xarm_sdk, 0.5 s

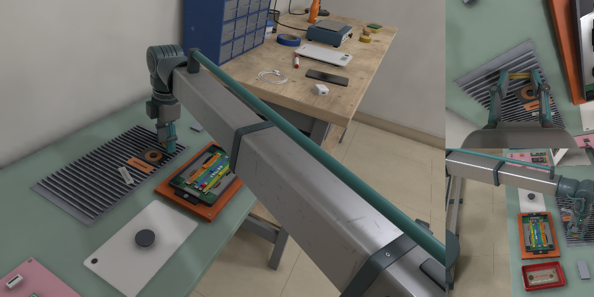R 844 -401 22, 0 0 -100, -91 42 0, 43. Camera 403 129 509, 37 -72 -58, -85 -51 10
arm.set_servo_cartesian([844.0, -400.7, 22.0, -179.8, 0.0, -115.0])
arm.set_gripper_position(379)

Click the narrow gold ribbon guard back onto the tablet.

arm.set_servo_cartesian([806.2, -413.1, 51.3, -180.0, 0.0, -109.3])
arm.set_gripper_position(292)
